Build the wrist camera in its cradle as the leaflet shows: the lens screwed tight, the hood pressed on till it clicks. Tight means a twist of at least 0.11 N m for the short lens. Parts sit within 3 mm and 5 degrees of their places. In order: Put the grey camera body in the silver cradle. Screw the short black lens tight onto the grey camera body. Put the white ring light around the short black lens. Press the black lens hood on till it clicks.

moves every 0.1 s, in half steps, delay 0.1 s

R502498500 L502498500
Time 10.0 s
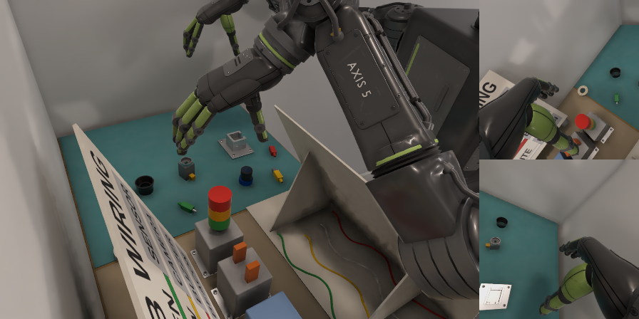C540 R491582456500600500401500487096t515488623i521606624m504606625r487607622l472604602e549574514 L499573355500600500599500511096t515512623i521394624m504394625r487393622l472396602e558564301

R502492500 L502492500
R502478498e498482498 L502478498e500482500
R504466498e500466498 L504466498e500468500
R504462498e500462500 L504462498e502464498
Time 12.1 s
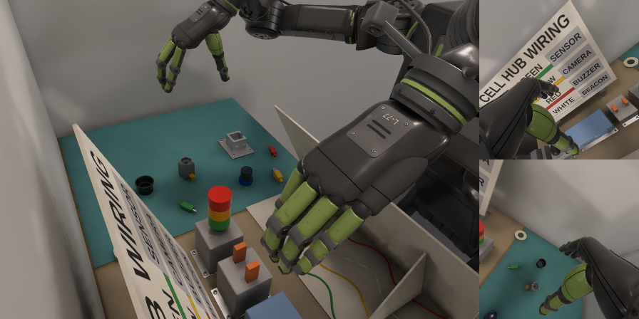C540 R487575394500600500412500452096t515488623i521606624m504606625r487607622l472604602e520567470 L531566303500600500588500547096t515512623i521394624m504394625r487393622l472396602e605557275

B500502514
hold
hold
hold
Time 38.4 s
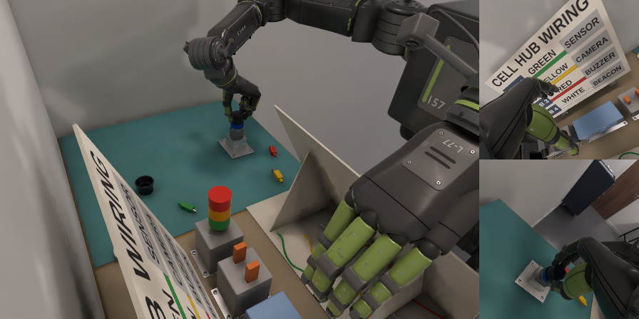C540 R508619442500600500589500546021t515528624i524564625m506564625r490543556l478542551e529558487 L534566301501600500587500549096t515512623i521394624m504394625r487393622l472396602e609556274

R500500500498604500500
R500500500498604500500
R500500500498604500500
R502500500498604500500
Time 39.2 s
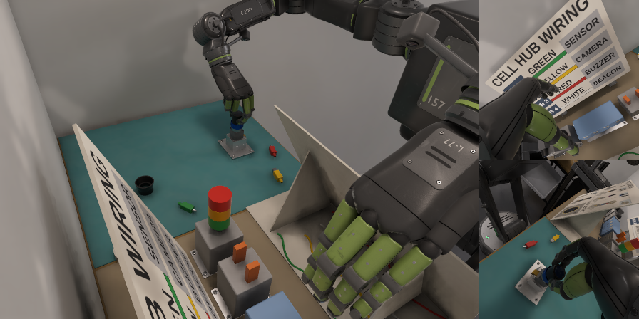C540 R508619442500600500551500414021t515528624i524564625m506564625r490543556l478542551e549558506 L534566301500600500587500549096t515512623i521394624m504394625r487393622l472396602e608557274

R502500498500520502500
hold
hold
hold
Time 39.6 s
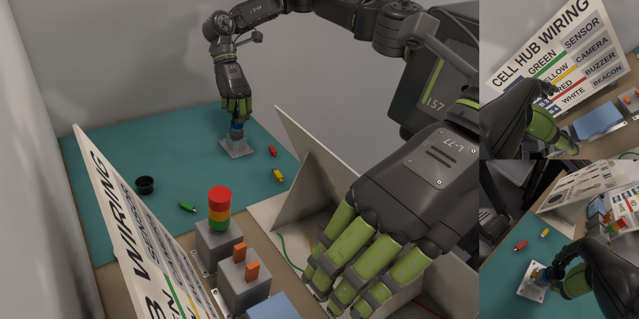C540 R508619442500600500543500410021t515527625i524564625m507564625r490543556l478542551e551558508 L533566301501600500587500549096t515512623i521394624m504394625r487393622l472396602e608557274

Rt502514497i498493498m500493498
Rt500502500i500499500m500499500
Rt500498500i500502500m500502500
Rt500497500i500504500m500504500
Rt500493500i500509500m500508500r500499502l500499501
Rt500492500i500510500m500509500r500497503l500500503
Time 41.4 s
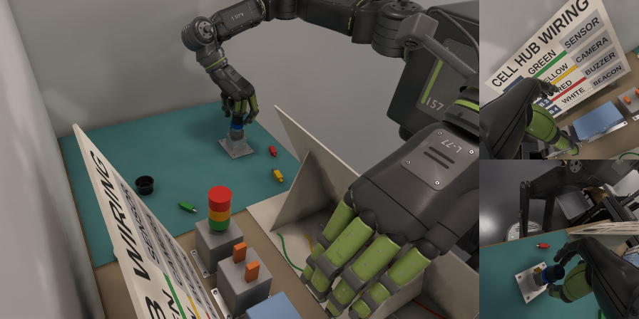C540 R507619442500600499597500477040t515519625i524575626m507574626r490541566l479539560e535561495 L533566301501600500587500549096t515512623i521394624m504394625r487393622l472396602e608557274

R504496500500396502500e457498451
R504496500500394502500
R504496500502396502500e472490464
R504498500502396500500e478476471 Le498500498
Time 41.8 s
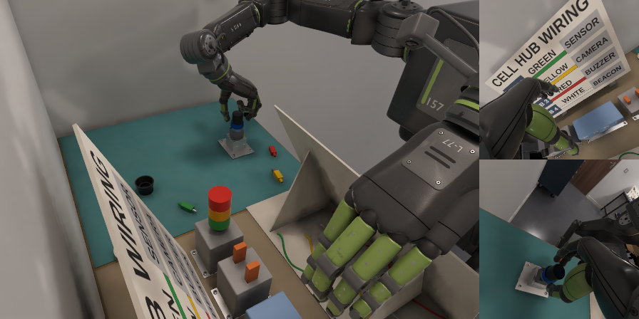C540 R508619442500600499586501551040t515519625i524575626m507574626r490541566l479539560e528560487 L533566301501600500587500549096t515512623i521394624m504394625r487393622l472396602e608557274

R502498498502396500500
R502498500500396500500
R504500500500396500500e500458496 Le500502498
R504496500500398502500e506450506
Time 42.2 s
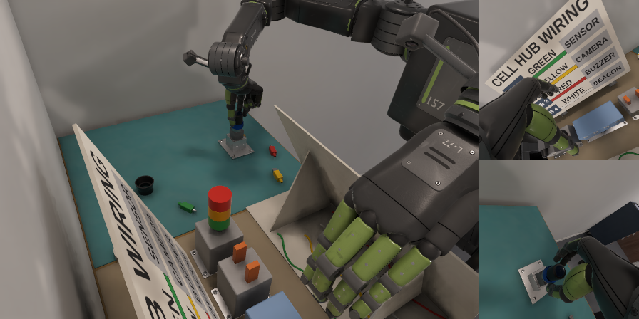C540 R508619442500600499525501597040t515519625i524575626m507574626r490541566l479539560e527554485 L533566301501600500587500549096t515512623i521394624m504394625r487393622l472396602e608557274

R504496500500398502500
R504498500500396500500
R502498500500396500500
R502498500500396500500
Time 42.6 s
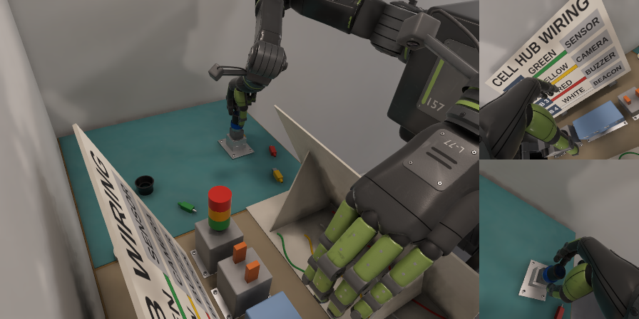C540 R508619442501600499442501582040t515519625i524575626m507574626r490541566l479539560e533553493 L533566301501600500587500549096t515512623i521394624m504394625r487393622l472396602e608557274

R504500500500396502500
R504498500500396502500
R504498500500396502500
R502498500498396502500
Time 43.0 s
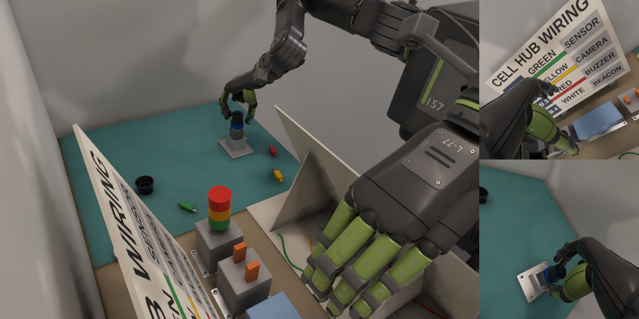C540 R508619442501600500404501527040t515519625i524575626m507574626r490541566l479539560e553560508 L533566301501600500587500549096t515512623i521394624m504394625r487393622l472396602e608557274

R500496500498406502500
R500496502498432502500
R500496500498460502500
R502498500498484500500
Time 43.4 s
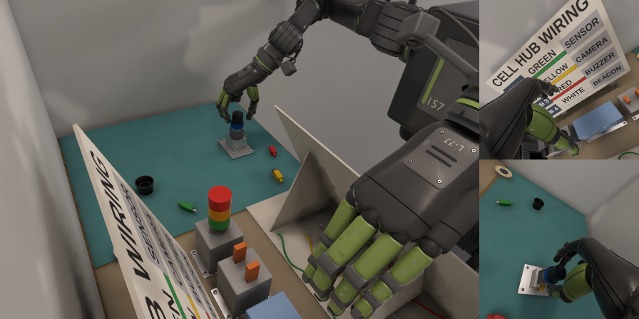C540 R508619442500600500403500475040t515519625i524575626m507574626r490541566l479539560e569564515 L534566301501600500587500549096t515512623i521394624m504394625r487393622l472396602e608557274

hold
hold
hold
hold
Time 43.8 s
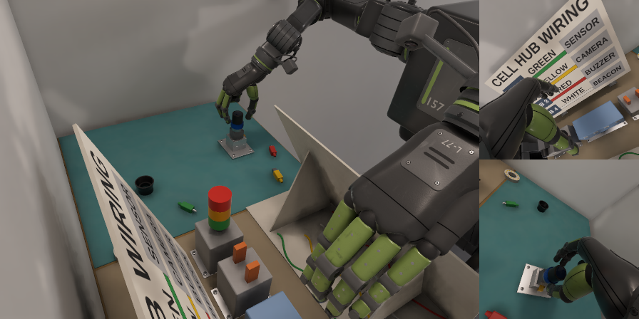C540 R508619442500600500404500474040t515519625i524575626m507574626r490541566l479539560e570564515 L533566301501600500587500549096t515512623i521394624m504394625r487393622l472396602e608557274

Rt500505500i499495500m500496500
Rt500506500i499494500m500494500
Rt500506500i500494500
Rt500506500i500494500m500494500
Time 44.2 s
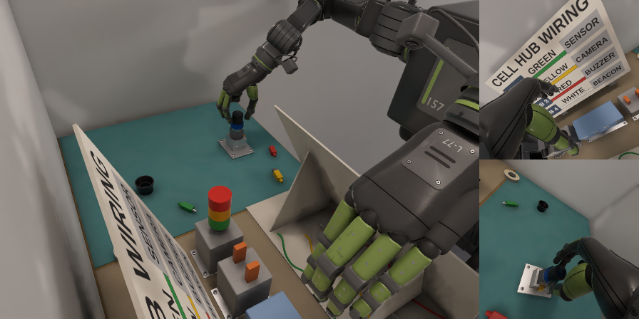C540 R508619442500600500403500474029t515525625i524569626m507569626r490541566l479539560e570564515 L533566301501600500587500549096t515512623i521394624m504394625r487393622l472396602e608557274

Rt500505500i500494500m500494500
Rt499505500i500494500m500494500
Rt499500499i500494499m500500499
R502500500500512500500t500505498i500498499m499497498
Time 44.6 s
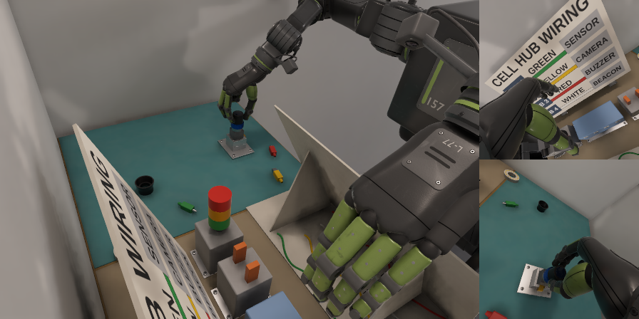C540 R508619442500600500403500474023t515526625i524563626m507566626r490541566l479539560e570564515 L533566301501600500587500549096t515512623i521394624m504394625r487393622l472396602e608557274

R502500500500528500500t501513496i499496498m499494497r500500498l500501498
R504500500502556500500t502517496i499495499m499492498r500500497l500500497
R502500500502580500500i499494499m500492498l501500497
R502500498500596500500t502515496i499493498m500491497r500500497l501500497
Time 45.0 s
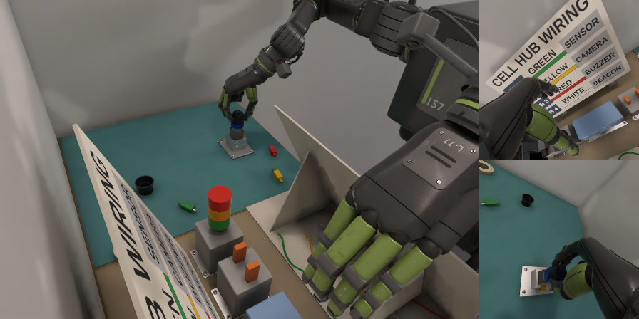C540 R508619442500600500401500512021t515529624i524563626m506566626r490540563l479539557e559561511 L534566301501600500587500549096t515512623i521394624m504394625r487393622l472396602e608557274

R502500500500602498500t502517495i499492497m500490496r500500497
R504498500502604498500t502519494i498491497m500489496l500500498
R504498500502604498500r500500497l500500498e407472416
R504498500502602498500l500500498
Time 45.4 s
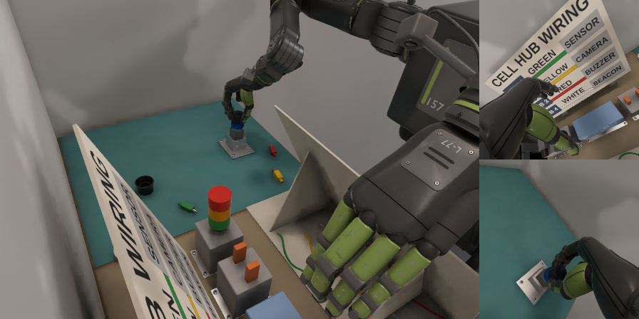C540 R507619442499600499436501577020t515529624i524563625m507566625r491540560l479539554e537555496 L533566301501600500587500549096t515512623i521394624m504394625r487393622l472396602e608557274

R504498500502604498500m499489496r500501497l500501498
R504498500502604498500e459492446
R504498500500602498500e471484458
R504498500500604500500r499501499l500501499
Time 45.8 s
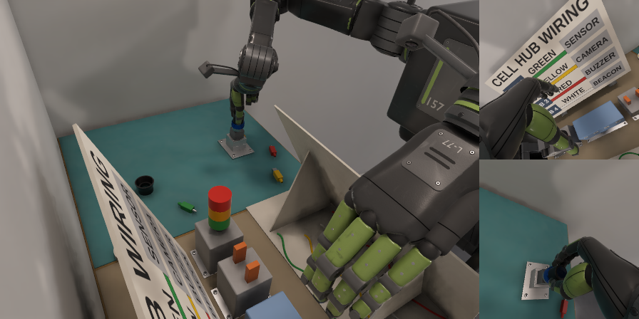C540 R508619442500600500517500599020t515529624i523563625m506566625r491541557l479540552e528552485 L533566300501600500587500549096t515512623i521394624m504394625r487393622l472396602e608557274

R504498498500604500500e489498485
R502500500500602498500
R502500500498602500500r500501499l500501499
R502498500498602500500e511502515
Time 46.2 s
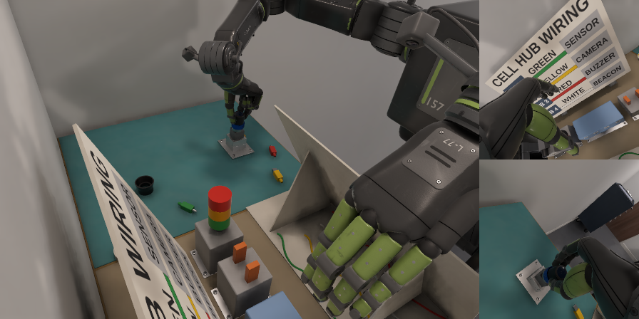C540 R508619442500600500581500559020t515529624i523563625m506566625r490542556l478542551e527553484 L533566301501600500587500549096t515512623i521394624m504394625r487393622l472396602e608557274

R502498500498602500500
R502498498500602500500
R504498500500602500500
R502498500498602500500t502513496i499494498m500492497r500501500
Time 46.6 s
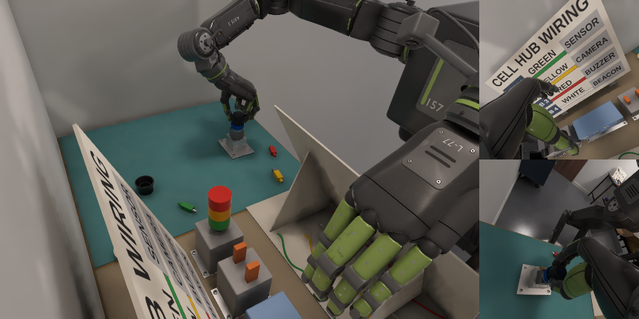C540 R508619442500600500600500496020t515529624i523563625m506566626r490543556l478542551e532555491 L533566301501600500587500549096t515512623i521394624m504394625r487393622l472396602e608557274

R502498500498602500500
R502498500500602500500
R502498500500600500500
R504498498498602500500
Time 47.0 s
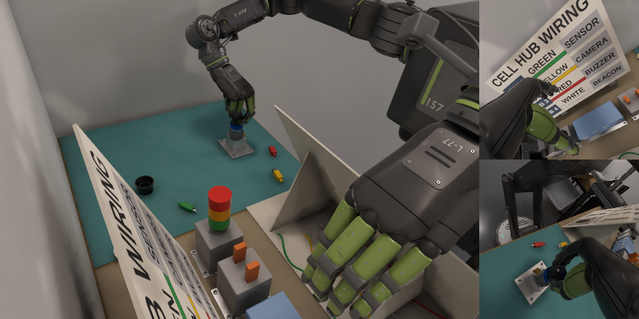C540 R508619442500600500563500422021t516528624i524563625m507566625r490543556l478542551e544558503 L533566301501600500587500549096t515512623i521394624m504394625r487393622l472396602e608557274

R504498498498602500500
R504498500498584500500t501514497
R502496500498556500500
R502496498500530500500
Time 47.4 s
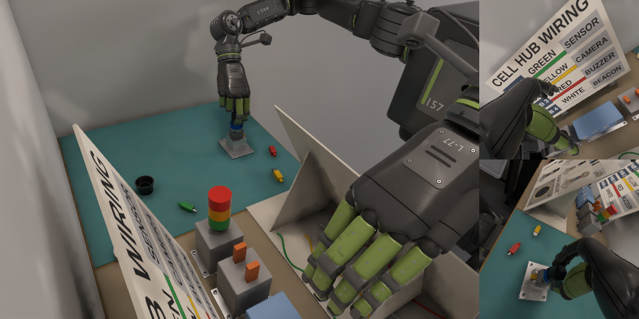C540 R508619442500600500517500401021t515528624i524563625m507566626r490543556l478542551e558560511 L534566301501600500587500549096t515512623i521394624m504394625r487393622l472396602e608557274

hold
hold
hold
Rt502513497
Rt501506499i500498500m500497499
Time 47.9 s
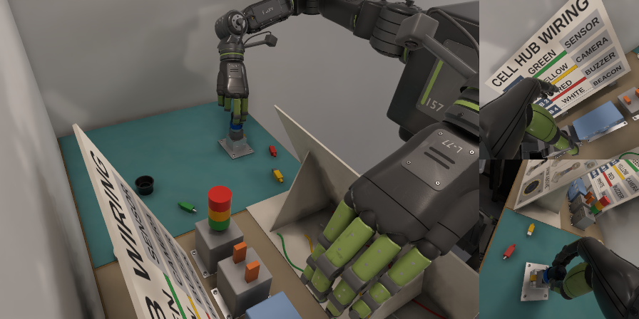C540 R508619442500600500512500401021t515528625i524563625m507566626r490543556l478542551e559560512 L533566301501600500587500549096t515512623i521394624m504394625r487393622l472396602e608557274

Rt500499500i500501500m500501500
Rt500497500i500503500m500503500
Rt500496500i500504500m500504500
Rt500491500i500510500m500508500r500499502l500499501
Rt500494500i500508500m500506500r500498506l501498505
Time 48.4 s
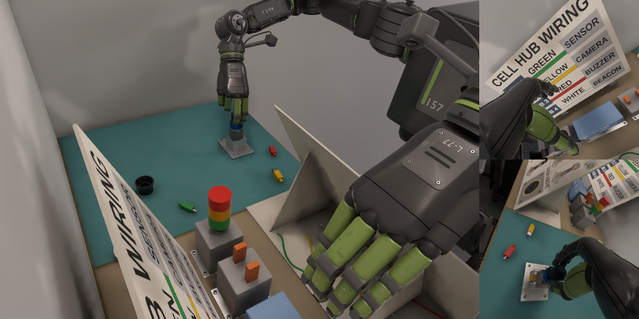C540 R508619442500600500512500401029t515524625i524567625m507570626r490543556l478542551e559560512 L533566301501600500587500549096t515512623i521394624m504394625r487393622l472396602e608557274

Rr500499504l500498504
Rr500497504l501498504
Rr500498504l501498503
Rm500499500l501499503
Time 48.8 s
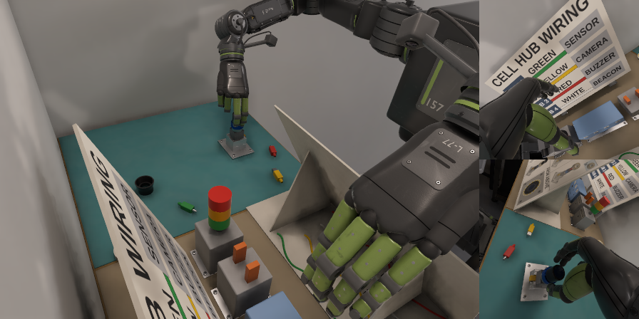C540 R508619442500600500512500401040t515519625i524574625m507575626r490540562l479539556e559560512 L533566301501600500587500549096t515512623i521394624m504394625r487393622l472396602e608557274

R502498500500490500500
R502496500500474500500r500500502
R502496500500446500500l500500501
R502498500500418502500r500501501
